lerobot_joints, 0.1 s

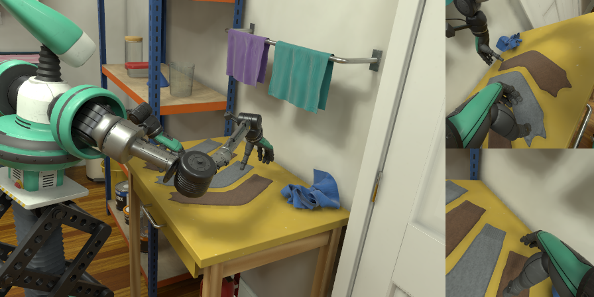R joints 51 62 -33 91 65 -66 21, 591 -372 931, -1 13 -99, 100 -3 -1, 96, tips 15 -12 123, 21 106 124, 4 106 125, -13 107 122, -28 104 102. L joints 66 5 -75 109 36 -83 43, 364 -185 909, 1 0 -100, -66 75 -1, 50, tips 15 -14 125, 21 -79 125, 4 -79 125, -12 -80 122, -28 -82 109. Torso joints 237. Base. Camera -516 -1087 1515, 73 57 -38, 63 -77 7
{"right_j1.pos": 50.8, "right_j2.pos": 62.0, "right_j3.pos": -33.3, "right_j4.pos": 90.6, "right_j5.pos": 64.7, "right_j6.pos": -66.1, "right_j7.pos": 20.7, "right_grip.pos": 100, "right_thumb_x.pos": 14.9, "right_thumb_y.pos": -12.0, "right_thumb_z.pos": 123.1, "right_index_x.pos": 21.1, "right_index_y.pos": 105.7, "right_index_z.pos": 124.2, "right_middle_x.pos": 3.9, "right_middle_y.pos": 106.3, "right_middle_z.pos": 125.3, "right_ring_x.pos": -12.5, "right_ring_y.pos": 106.7, "right_ring_z.pos": 121.6, "right_little_x.pos": -28.1, "right_little_y.pos": 104.4, "right_little_z.pos": 102.2, "left_j1.pos": 65.9, "left_j2.pos": 5.0, "left_j3.pos": -74.8, "left_j4.pos": 108.5, "left_j5.pos": 35.8, "left_j6.pos": -82.6, "left_j7.pos": 42.6, "left_grip.pos": 52, "left_thumb_x.pos": 15.2, "left_thumb_y.pos": -14.4, "left_thumb_z.pos": 124.7, "left_index_x.pos": 20.9, "left_index_y.pos": -79.1, "left_index_z.pos": 125.1, "left_middle_x.pos": 4.1, "left_middle_y.pos": -79.2, "left_middle_z.pos": 125.3, "left_ring_x.pos": -12.4, "left_ring_y.pos": -80.4, "left_ring_z.pos": 121.6, "left_little_x.pos": -27.6, "left_little_y.pos": -81.6, "left_little_z.pos": 109.5, "t1.pos": 237.0, "forward.pos": 0.0, "left.pos": 0.0, "turn_left.pos": 0.0}

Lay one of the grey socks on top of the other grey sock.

{"right_j1.pos": 59.0, "right_j2.pos": 54.1, "right_j3.pos": -41.9, "right_j4.pos": 86.4, "right_j5.pos": 59.3, "right_j6.pos": -66.7, "right_j7.pos": 19.3, "right_grip.pos": 100, "right_thumb_x.pos": 14.9, "right_thumb_y.pos": -12.0, "right_thumb_z.pos": 123.1, "right_index_x.pos": 21.1, "right_index_y.pos": 105.6, "right_index_z.pos": 124.3, "right_middle_x.pos": 3.9, "right_middle_y.pos": 106.3, "right_middle_z.pos": 125.3, "right_ring_x.pos": -12.6, "right_ring_y.pos": 106.7, "right_ring_z.pos": 121.6, "right_little_x.pos": -28.1, "right_little_y.pos": 104.3, "right_little_z.pos": 102.2, "left_j1.pos": 65.8, "left_j2.pos": 5.0, "left_j3.pos": -74.9, "left_j4.pos": 108.6, "left_j5.pos": 35.8, "left_j6.pos": -82.5, "left_j7.pos": 42.7, "left_grip.pos": 51, "left_thumb_x.pos": 15.3, "left_thumb_y.pos": -14.4, "left_thumb_z.pos": 124.8, "left_index_x.pos": 20.9, "left_index_y.pos": -79.3, "left_index_z.pos": 125.1, "left_middle_x.pos": 4.1, "left_middle_y.pos": -79.1, "left_middle_z.pos": 125.3, "left_ring_x.pos": -12.4, "left_ring_y.pos": -80.2, "left_ring_z.pos": 121.6, "left_little_x.pos": -27.5, "left_little_y.pos": -81.4, "left_little_z.pos": 109.5, "t1.pos": 237.6, "forward.pos": 0.0, "left.pos": -0.1, "turn_left.pos": 0.0}
